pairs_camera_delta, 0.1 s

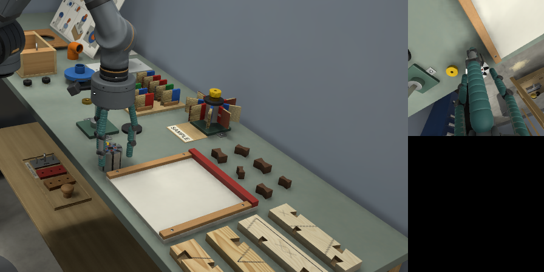R -228 40 1230, -13 88 47, 69 41 -59, 77. Base. Camera 685, 12 -87 -47

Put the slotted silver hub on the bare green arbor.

position x=+0 y=+1 z=+0 rotation rx=+0.0 ry=+0.1 rz=-0.1 grip=-28 | base forward=+0 left=+0 turn_left=+0.0
